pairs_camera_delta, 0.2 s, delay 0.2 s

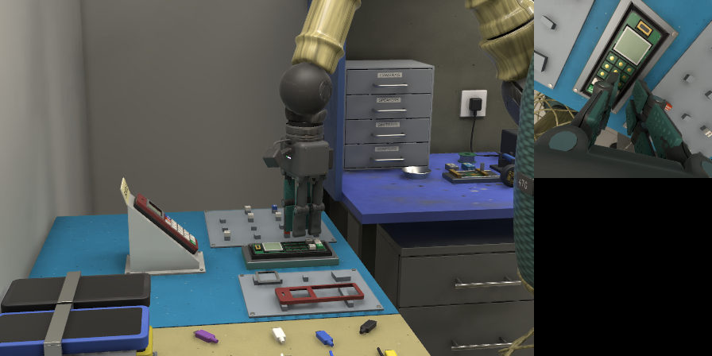R 61 77 1272, -1 97 25, -43 -23 88, 21. Camera 440, 0 -97 -25

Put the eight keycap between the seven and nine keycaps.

position x=+16 y=-5 z=+16 rotation rx=-0.1 ry=-44.0 rz=-11.1
